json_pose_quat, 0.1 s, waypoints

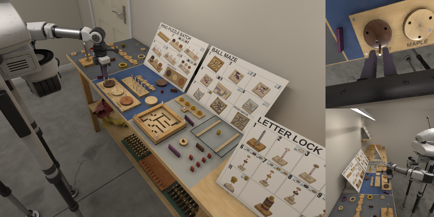R 548 147 90, 0 0 -100, 0 -100 0, 14. Base. Camera 181 -800 696, 49 57 -66, 78 -63 4
{"arm": {"position": [0.548, 0.147, 0.090], "rotation": [0.000, 1.000, -0.002, -0.001], "gripper": 0.014}, "base": [0.000, 0.000, 0.000]}

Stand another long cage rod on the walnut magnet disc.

{"arm": {"position": [0.577, 0.138, 0.105], "rotation": [-0.002, 1.000, 0.002, -0.001], "gripper": 0.013}}
